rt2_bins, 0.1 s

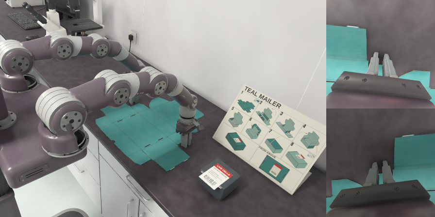R 605 -206 14, 2 -14 -99, -100 -8 -1, 16. L 607 212 14, 1 14 -99, 100 -9 0, 16. Base. Camera -147 -770 838, 59 58 -57, 75 -66 10

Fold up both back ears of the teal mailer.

0 128 132 129 128 128 128 212 128 124 128 128 128 128 211 128 128 128
